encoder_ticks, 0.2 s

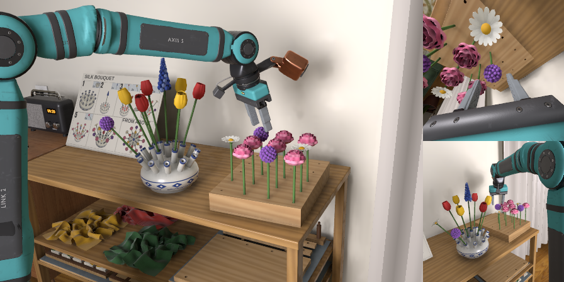R joints -48 5 98 -2 61 7, 536 520 206, 22 20 -96, -67 74 0, 56. Base. Camera 740 -611 570, -28 90 -34, 96 28 -6
1500,2099,3158,2026,2741,2127,56,0,0,2048

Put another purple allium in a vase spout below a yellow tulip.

1499,2104,3188,2025,2707,2130,56,0,0,2048
